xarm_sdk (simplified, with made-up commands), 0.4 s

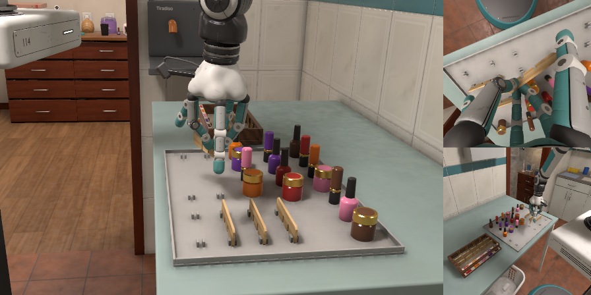R 494 -45 125, -6 10 -99, 88 48 -1, 2, tips 0 -8 146, 96 -31 142, 5 7 148, -7 8 147, -95 -31 143. Base. Camera 569 -847 394, -7 94 -33, 100 9 3
arm.set_servo_cartesian([493.8, -45.4, 125.2, -179.6, -7.0, 118.8])
arm.set_gripper_position(10)
arm.move_thumb(0.0, -7.6, 146.5)
arm.move_index(96.1, -30.9, 142.4)
arm.move_middle(5.5, 7.3, 147.6)
arm.move_ring(-6.7, 7.6, 146.8)
arm.move_little(-94.9, -30.8, 143.0)
base.move(0.0, 0.0, 0.0)

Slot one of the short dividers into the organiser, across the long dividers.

arm.set_servo_cartesian([495.6, 58.5, 125.2, -179.7, -6.8, 133.1])
arm.set_gripper_position(0)
arm.move_thumb(0.0, 3.4, 139.8)
arm.move_index(95.9, -30.8, 142.5)
arm.move_middle(-2.4, -2.8, 140.0)
arm.move_ring(0.4, -0.8, 140.2)
arm.move_little(-94.7, -30.7, 143.1)
base.move(0.0, -0.1, 0.0)
